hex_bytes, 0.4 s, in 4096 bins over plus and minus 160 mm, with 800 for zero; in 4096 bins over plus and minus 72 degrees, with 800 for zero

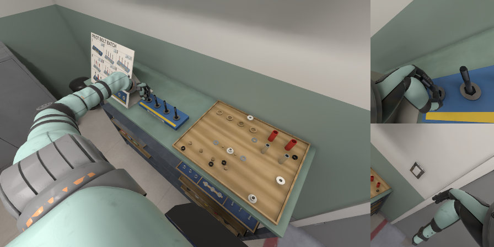R 507 76 -23, 0 100 0, 64 0 76, 81, tips 13 -10 103, 18 89 104, 3 90 105. L -231 536 631, 24 97 -5, -21 0 -98, 8, tips 15 -23 91, 15 -53 92, 4 -35 55. Base. Head 40 47. Camera 583, -4 77 63, 100 6 0

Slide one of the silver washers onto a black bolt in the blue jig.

8008008008008008000008008008008008008008008008007D57FE8A0800800800FFF800800800800800800800800800800800800800800
